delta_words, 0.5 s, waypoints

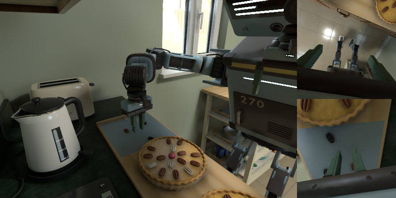R -45 344 561, 0 100 1, -77 0 -64, 25. L 352 162 417, 0 100 0, -63 0 78, 110. Base. Camera 413, 0 37 93, 100 1 0

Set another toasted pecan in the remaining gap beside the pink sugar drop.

R left 58 down 26 away 62 cw 3 L right 0 tipaway 0 B500500500
